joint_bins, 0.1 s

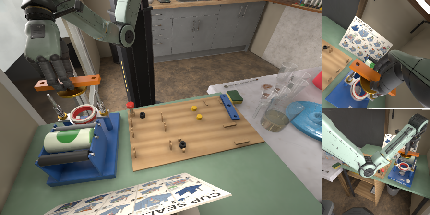R joints 71 27 106 26 -104 -31, 356 -505 1068, 0 1 -100, 89 -46 0, 30, tips 19 32 148, 30 81 150, 8 81 149, -14 52 68. Torso joints 720. Camera 851 -519 1328, -57 44 -69, 62 79 -1

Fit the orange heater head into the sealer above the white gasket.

129 127 129 129 130 128 33 128 128 128 128 128 128 128 128 128 128 128 128 128
